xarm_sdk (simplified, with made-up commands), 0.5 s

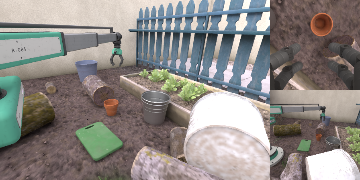R 838 733 543, -5 4 -100, -79 60 7, 47, tips 18 -31 147, 18 31 147, -18 31 147, -18 -31 147. Camera 222 -512 849, 51 77 -38, 84 -55 1
arm.set_servo_cartesian([837.5, 732.6, 543.3, 176.2, 0.0, -127.2])
arm.set_gripper_position(314)
arm.move_thumb(18.4, -31.5, 146.5)
arm.move_index(18.4, 31.0, 146.7)
arm.move_middle(-18.4, 31.0, 146.7)
arm.move_ring(-18.4, -31.1, 146.7)

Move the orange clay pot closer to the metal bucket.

arm.set_servo_cartesian([837.5, 732.5, 485.3, 176.0, 0.0, -127.2])
arm.set_gripper_position(315)
arm.move_thumb(18.4, -31.4, 146.6)
arm.move_index(18.4, 31.5, 146.9)
arm.move_middle(-18.4, 31.5, 146.9)
arm.move_ring(-18.4, -31.5, 146.9)
